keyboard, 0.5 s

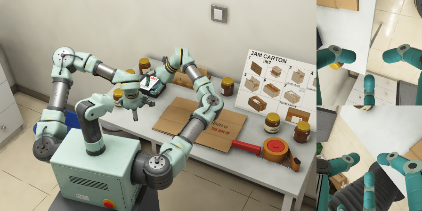R -112 1171 1482, -60 79 14, 72 60 -34, 31, tips 0 -25 147, 20 11 147, -20 12 147. L -189 1177 1331, -3 94 34, 12 34 -93, 44, tips 0 30 132, 26 -15 132, -26 -15 133. Base. Camera 1380, -5 65 75, 100 7 0

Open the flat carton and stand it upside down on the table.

R> x21 thumb 0 9 0 index -8 -4 0 middle 7 -4 0 B 51 -8 -16.1
